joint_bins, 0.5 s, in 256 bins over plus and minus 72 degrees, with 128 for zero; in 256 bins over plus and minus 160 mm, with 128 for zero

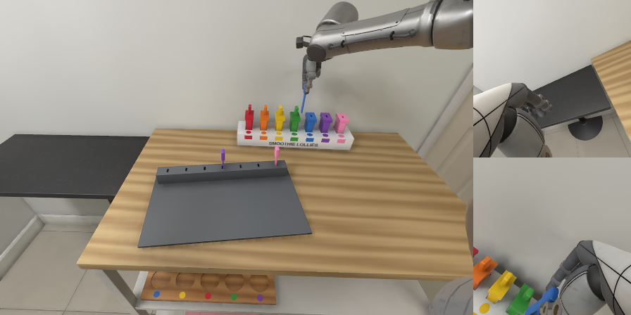R joints 110 72 -120 82 88 -46 57, 776 -489 1045, 0 1 -100, 93 -36 0, 8, tips 16 33 134, 18 64 135, 7 48 68, -11 47 60. L joints 61 89 -31 129 82 -85 57, 561 353 1128, 0 0 -100, -100 0 0, 104, tips 9 10 133, 25 -112 135, 7 -113 135, -11 -113 131. Torso joints 639. Base. Head -18 39. Camera 136 -27 1349, 73 -24 -63, -31 -95 0

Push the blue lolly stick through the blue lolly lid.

122 127 130 110 140 130 107 0 129 128 128 128 128 128 128 128 128 128 128 128 128 128 128 128 128 128 128 255 128 128 128 128 128 128 128 128 128 128 128 128 128 128 128 128 128 128
